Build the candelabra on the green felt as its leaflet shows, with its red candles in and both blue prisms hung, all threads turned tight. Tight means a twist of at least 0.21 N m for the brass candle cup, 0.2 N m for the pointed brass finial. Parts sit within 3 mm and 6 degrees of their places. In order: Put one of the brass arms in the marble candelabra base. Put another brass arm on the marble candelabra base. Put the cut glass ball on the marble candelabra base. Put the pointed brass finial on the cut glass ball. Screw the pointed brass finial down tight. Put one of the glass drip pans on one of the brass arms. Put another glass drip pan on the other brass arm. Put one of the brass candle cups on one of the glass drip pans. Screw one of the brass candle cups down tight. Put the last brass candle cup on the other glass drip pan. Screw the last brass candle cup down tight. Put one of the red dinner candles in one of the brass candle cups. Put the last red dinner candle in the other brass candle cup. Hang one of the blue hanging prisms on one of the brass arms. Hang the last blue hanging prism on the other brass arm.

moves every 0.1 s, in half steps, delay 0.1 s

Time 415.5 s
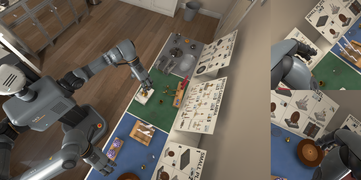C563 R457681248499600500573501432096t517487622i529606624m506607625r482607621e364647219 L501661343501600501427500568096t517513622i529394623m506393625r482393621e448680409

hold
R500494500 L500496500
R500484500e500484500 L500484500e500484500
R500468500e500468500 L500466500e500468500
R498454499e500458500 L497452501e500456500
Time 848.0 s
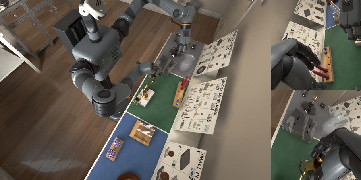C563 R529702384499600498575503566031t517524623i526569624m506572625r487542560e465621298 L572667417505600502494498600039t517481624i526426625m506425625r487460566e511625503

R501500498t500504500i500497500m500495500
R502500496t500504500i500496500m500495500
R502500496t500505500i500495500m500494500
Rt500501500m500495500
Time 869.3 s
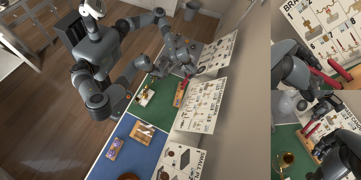C563 R531690368500600498600501507038t517520623i526574625m506574625r487540566e457621293 L597707389500600500405500532009t517466623i525440624m506442625r486457556e536647479

R506506400500490500500e428510465 L473450493
R508504399500490500500e432506471 L454448487
R508502399502490501500e436506477 L438446482
R508504399502490501500e444506483 L424444478
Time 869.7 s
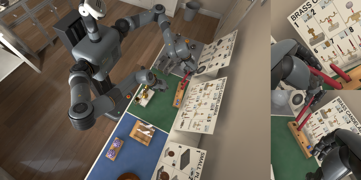C563 R533691347500600498599501514038t517520623i526574625m506574625r487540566e442622285 L591696388500600500405500532009t517466623i525440624m506442625r486457556e535643480

R508504399500490500500e453502488 L418442478
R508504399500492500500e462500492 L416438477
R508504399500492500500 L416438477
R509504404500490500500 L417438475502500501500
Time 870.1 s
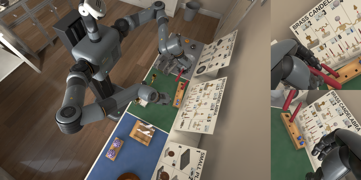C563 R535692325499600500598501521038t517520623i526574625m506574625r487540566e431623282 L574684382500600500405500532009t517466623i525440624m506442625r486457556e535637480

R507502412500490500500 L417440475503500499500
R506502424500492500500 L417440475e506468470
R504502439 L415438475
R504500456500496500500 L415438475
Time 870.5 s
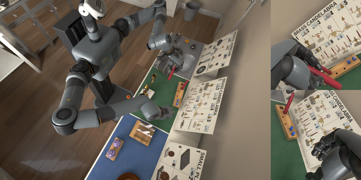C563 R537693306500600500596500528038t517520623i526574625m506574625r487540566e428625281 L556670377501600500405501532009t517466623i525440624m506442625r486457556e536632475

R502500470 L415440475
R500502485 L416448468500500500500
R500500496 L413456460
L413470450503502499500e504460415
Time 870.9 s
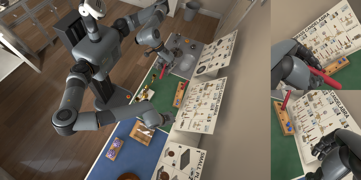C563 R537693298499600501596500529038t517520623i526574625m506574625r487540566e428626281 L538658370501600500405501532009t517466623i525440624m506442625r486457556e538625465

L415486440e493446410
L418502432501500498500e481440412
L421512429e472446408
L423516430e465452409
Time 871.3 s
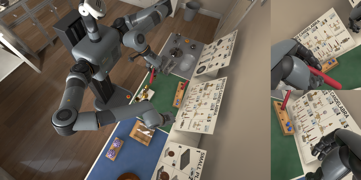C563 R537693298499600500596500529038t517520623i526574625m506574625r487540566e428626281 L520654357502600501405502532009t517466623i525440624m506442625r486457556e536614445

L427516432e459456413
L433516439e461472418
R500500500 L442516447501500498500
L460522461
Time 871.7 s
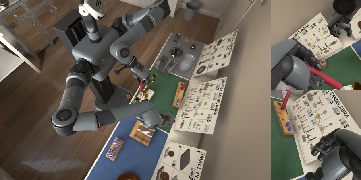C563 R537693298500600500596500529038t517520623i526574625m506574625r487540566e428626281 L504658342502600501405502532009t517466623i525440624m506442625r486457556e528605426

L476528475
L491530490497502501500
L498528499
L501516503
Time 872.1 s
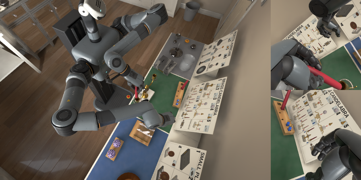C563 R537693298500600501596500529038t517520623i526574625m506574625r487540566e428626281 L498663336503600502405502532009t517466623i525440624m506442625r486457556e525606417

hold
hold
L499502497499500497500
L500506496500498496500
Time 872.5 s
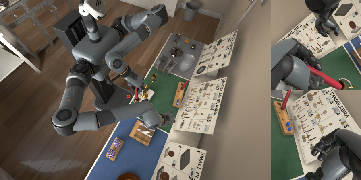C563 R537693298500600500596500529038t517520623i526574625m506574625r487540566e428626281 L498665336503600501405502532009t517466623i525440624m506442625r486457556e526607416

L500506496500498496500
L498506495
L497504497501500498500
hold
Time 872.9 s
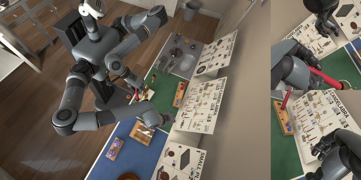C563 R537693298500600500596500529038t517520623i526574625m506574625r487540566e428626281 L498667335505600501405505532009t517466623i525440624m506442625r486457556e525607415

hold
L501500503
L501504503
L501508503
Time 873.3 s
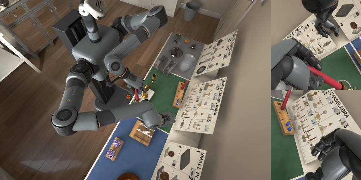C563 R537693298500600500596500529038t517520623i526574625m506574625r487540566e428626281 L498667335506600501405505532009t517466623i525440624m506442625r486457556e524607414

L501510503
L502510501
L502508501
L500508500
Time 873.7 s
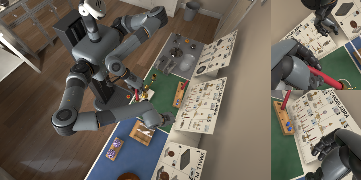C563 R537693298500600500596500529038t517520623i526574625m506574625r487540566e428626281 L498669335506600501405505532009t517466623i525440624m506442625r486457556e525608414

L500510500
L500510500
L500510500
L499508502
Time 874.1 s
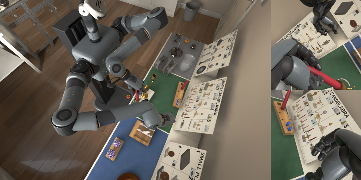C563 R537693298500600500596500529038t517520623i526574625m506574625r487540566e428626281 L498671335506600501405505532009t517466623i525440624m506442625r486457556e525609414

L499508502
L502510501
L500510500
L500508500
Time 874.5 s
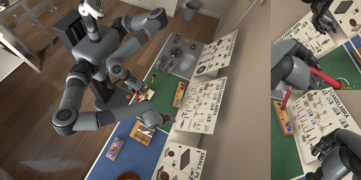C563 R537693298500600500596500529038t517520623i526574625m506574625r487540566e428626281 L498673335506600501405505531009t517466623i525440624m506442625r486457556e526610413

L499506502
L500500500
hold
L500500500
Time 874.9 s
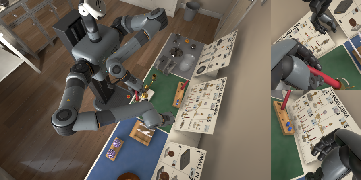C563 R537693298500600500596500529038t517520623i526574625m506574625r487540566e428626281 L498674335506600501405505531008t517466623i525440624m506442625r486457556e526610413

hold
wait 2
Lt501492498m500504498
Lt500497499i500502499m500501499
Lt500501500i500499500m500499500
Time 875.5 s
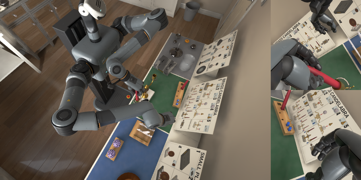C563 R537693298500600500596500529038t517520623i526574625m506574625r487540566e428626281 L498674335506600501405505532009t517466623i525440624m506442625r486457556e526610413

Lt500501500m500499500
Lt500502500i500498500m500498500
Lt500502500i500497500m500497500
Lt500505500i501494500m500493500r500500501
Li500496500r500501505
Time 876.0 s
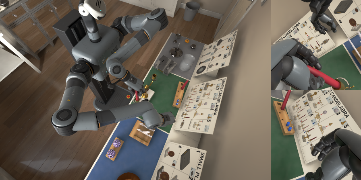C563 R537693298500600500596500529038t517520623i526574625m506574625r487540566e428626281 L498674335506600501405505531015t517469623i525437624m506439625r486457556e526610413

hold
Li500499500r500501505
Lr500501505
Lr500501505
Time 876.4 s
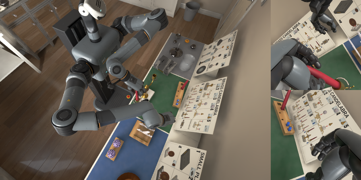C563 R537693298500600500596500529038t517520623i526574625m506574625r487540566e428626281 L498674335506600501405505532023t517473623i525434624m506434625r487459562e526610413

hold
hold
L499484502t500502500i500499500m500498500r500500501
L499468502
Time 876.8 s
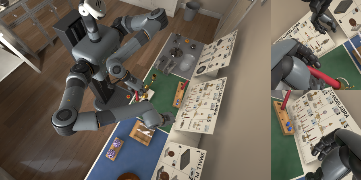C563 R537693298500600500596500529038t517520623i526574625m506574625r487540566e428626281 L498673335506600501405505532023t517473623i525433624m506433625r487459566e526610413

L502452501m500499500
L504444502
L517446507
L537458516
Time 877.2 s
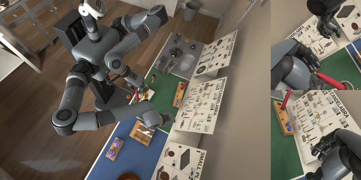C563 R537693298500600500596500529038t517520623i526574625m506574625r487540566e428626281 L499663335506600501405505532026t517475623i525432624m506432625r487459567e525607415

L564478528
L585494536499500502500
L596500541e533514581
L599500543499500502500e527514584
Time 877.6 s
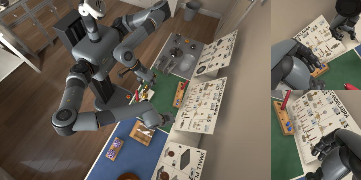C563 R537693298500600501596500529038t517520623i526574625m506574625r487540566e428626281 L514659342505600501405505532026t517475623i525432624m506432625r487459567e530608427

L597500544
L597500544499498502500
L599506543501498503500
L597514542501500503500
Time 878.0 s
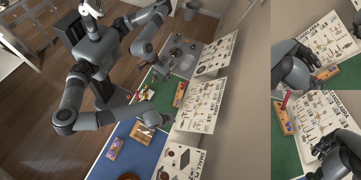C563 R537693298500600501596500529038t517520623i526574625m506574625r487540566e428626281 L535659352504600500405503531026t517475623i525432624m506432625r487459567e536612445

L596524541499500502500
L594534540e502526557
L588544538499500502500e500526550
L585552536e502530542
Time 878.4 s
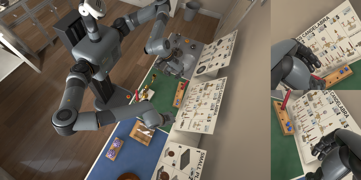C563 R537693298499600500596500529038t517520623i526574625m506574625r487540566e428626281 L556666361502600501405502531026t517475623i525432624m506432625r487459567e537618459

L585556536e501530538
L585556536499500502500
L585556536
L583556535
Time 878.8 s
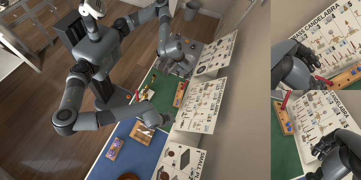C563 R537693298500600500596500529038t517520623i526574625m506574625r487540566e428626281 L574678370501600501405500532026t517475623i525432624m506432625r487459567e537625467

L581554535497500501500
L575554532
L559552525
L540550517500500500500e504516502
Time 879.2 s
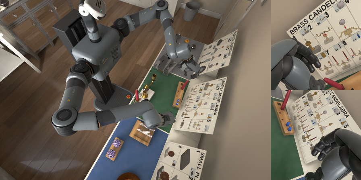C563 R537693298500600500596500529038t517520623i526574625m506574625r487540566e428626281 L591690378500600500405500532026t517475623i525432624m506432625r487459567e538631471

L520542509e503510497
L506530502
L498516499
hold
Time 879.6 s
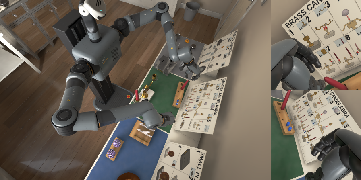C563 R537693298499600500596500529038t517520623i526574625m506574625r487540566e428626281 L595698379500600500405500532026t517475623i525432624m506432625r487459567e539634470

hold
hold
L500508500
L499518502
L499528502
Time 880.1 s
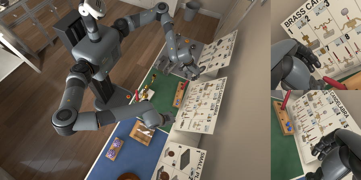C563 R537693298500600500596500529038t517520623i526574625m506574625r487540566e428626281 L595700379500600500405500532026t517475623i525432624m506432625r487459567e539635470

L500534500
L500542500
L500546500
L500544500
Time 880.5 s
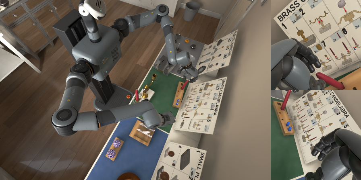C563 R537693298500600500596500529038t517520623i526574625m506574625r487540566e428626281 L595708379500600500405500532026t517475623i525432624m506432625r487459567e539638470

L500536500
L500526500
L500518500498498499500
hold
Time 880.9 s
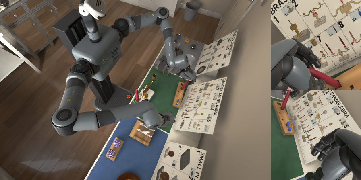C563 R537693298499600500596500529038t517520623i526574625m506574625r487540566e428626281 L595715379500600500405500532026t517475623i525432624m506432625r487459567e540642469

hold
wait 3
Lt500495500i500504500m500505500
hold
Lt500495500i500504500m500505500
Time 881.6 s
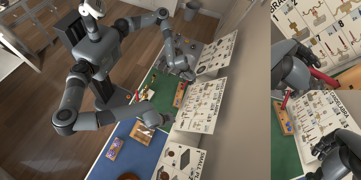C563 R537693298500600500596500529038t517520623i526574625m506574625r487540566e428626281 L595715380500600500405500531025t517474623i525433624m506433625r487459567e540643469

Lt500496500i500504500m500505500
Lt500496500i500504500m500505500
Lt500496500i500504500m500505500
Lt500496500i500505500m500505500
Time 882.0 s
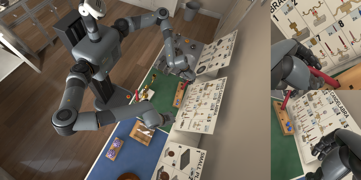C563 R537693298500600500596500529038t517520623i526574625m506574625r487540566e428626281 L595715380500600500405500531013t517468624i525438625m506440625r487459567e540643469

Lt500499500i500501500m500501500
Lt500495498i500501499m500502498
Lt501491497i500503499m500503498r500500497
Lt501489496i500505498m500505497
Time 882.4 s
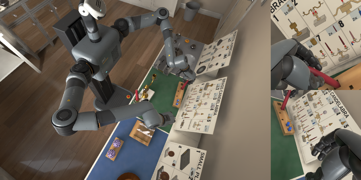C563 R537693298500600500596500529038t517520623i526574625m506574625r487540566e428626281 L595715380500600500405500531011t517468624i525440625m506442625r487459567e540643469

Lt501490497m500505498r500500497
Lr500500497
Lr500500497
Lr500500497
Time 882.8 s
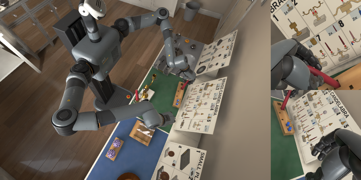C563 R537693298499600500596500529038t517520623i526574625m506574625r487540566e428626281 L595716380500600500405500531009t517466623i525440624m506442624r487459563e540643469

hold
Lr500499497
L500494500e500488496
L500482500e499482497
